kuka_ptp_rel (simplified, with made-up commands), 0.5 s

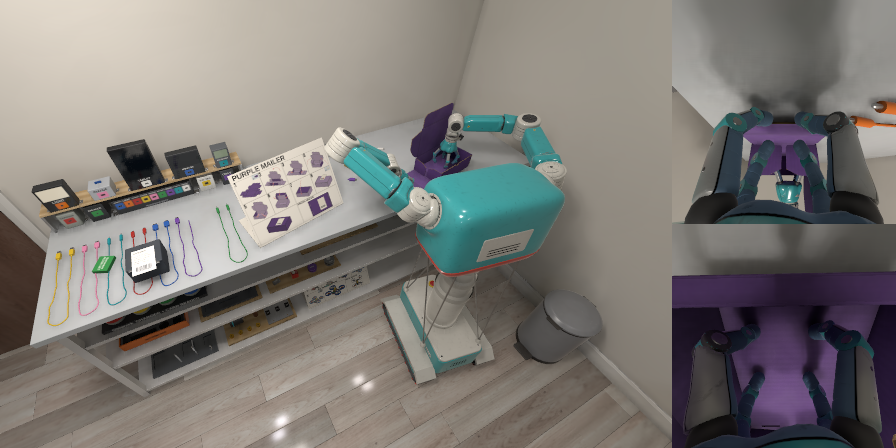R joints 93 47 -81 88 -84 83 83, 519 -159 15, 0 0 -100, -92 39 0, 70, tips 0 -42 123, 43 0 123, 0 42 123, -42 0 123. L joints 120 68 -123 135 73 -19 -15, 385 127 29, 22 -54 -81, 43 80 -42, 36, tips 0 25 123, 25 0 123, 0 -25 123, -25 0 123. Torso joints 297. Base. Camera -615 736 973, 66 -19 -73, -28 -96 0

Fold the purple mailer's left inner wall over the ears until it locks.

R: PTP_REL {A1 -0.03, A2 0.02, A3 0.00, A4 -0.02, A5 0.00, A6 -0.02, A7 -0.05}
R: GRIP(78.0)
R: SET_index({index_x -1.4, index_y 0.0, index_z 0.0})
R: SET_ring({ring_x 1.1, ring_y 0.0, ring_z -0.2})
L: PTP_REL {A1 1.67, A2 -3.44, A3 -0.48, A4 -1.46, A5 4.11, A6 -1.87, A7 -1.12}
L: GRIP(36.0)
